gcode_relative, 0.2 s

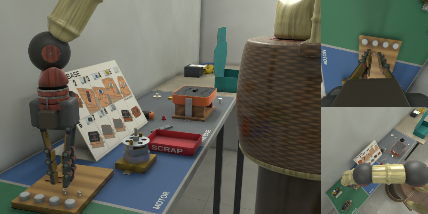R 444 535 66, 0 0 -100, 90 43 0, 20. Base. Camera -88 995 414, 49 -83 -27, -86 -51 0

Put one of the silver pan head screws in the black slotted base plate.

G91 G1 X1.0 Y-0.9 Z-0.3
